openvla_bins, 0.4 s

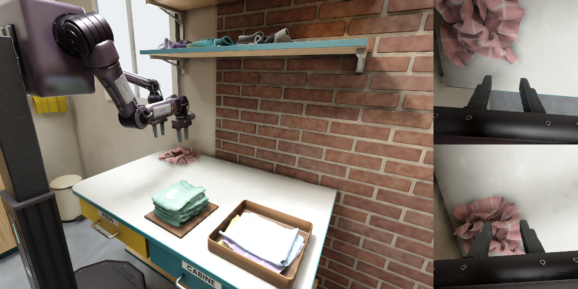R -189 -31 1241, 2 93 38, -57 32 -76, 42. L -345 -61 1323, 2 93 37, -58 31 -75, 42. Base. Camera 530, 1 -95 -32

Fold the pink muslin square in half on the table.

128 160 139 128 128 128 97 128 160 139 128 128 128 97 128 128 128
